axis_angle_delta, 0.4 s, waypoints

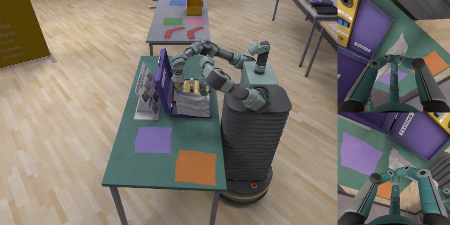R 548 25 288, 0 0 -100, -100 0 0, 0, tips 0 0 146, 11 6 138, -3 8 148. L 368 25 273, 0 0 -100, -90 44 0, 0, tips 0 9 146, 6 -2 148, -8 -3 146. Base. Camera 475 1464 1354, 8 -75 -66, -100 -7 -4

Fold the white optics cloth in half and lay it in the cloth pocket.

right position: 0.0 -3.6 0.1; rotation: -0.04 0.12 -0.99 0.5; gripper: 2.9; thumb: 0.0 2.8 -2.3; index: -1.3 -0.7 -0.8; middle: 3.6 -2.7 -3.7
left position: 0.0 -3.5 -0.8; rotation: -0.03 -0.05 1.00 1.4; gripper: 4.0; thumb: 0.0 -2.8 -1.9; index: -3.6 2.0 -3.7; middle: 3.6 1.9 -3.3
base: 0.0 0.0 0.0
